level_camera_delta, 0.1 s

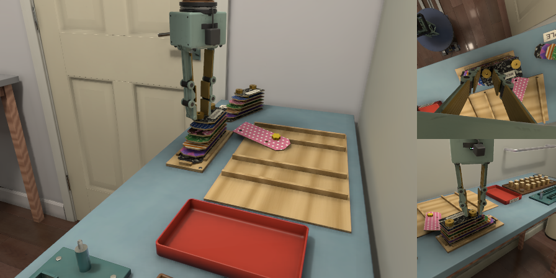R -24 272 814, 0 100 0, 73 0 69, 38. Camera 1302, 0 41 91, 100 -1 0

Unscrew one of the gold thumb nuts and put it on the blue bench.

R500500500500542500500
